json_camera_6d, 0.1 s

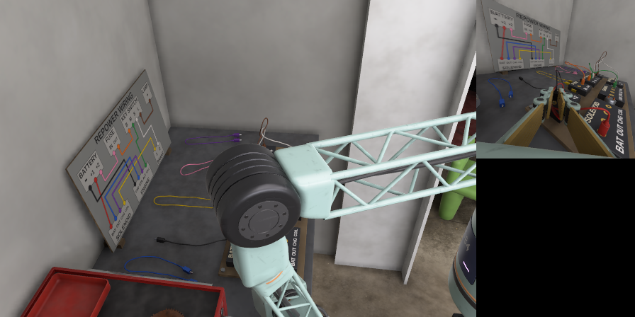R 17 275 1205, -43 -34 84, 89 -31 33, 13. Base. Camera 1027, -6 -79 -61
{"arm": {"position": [0.017, 0.275, 1.205], "rotation": [-0.151, -0.888, -0.435, 0.889, -0.315, 0.332], "gripper": 0.013}, "base": [0.000, 0.000, 0.000]}

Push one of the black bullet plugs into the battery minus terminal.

{"arm": {"position": [0.017, 0.279, 1.208], "rotation": [-0.153, -0.889, -0.432, 0.889, -0.315, 0.334], "gripper": 0.000}, "base": [0.000, 0.000, 0.000]}
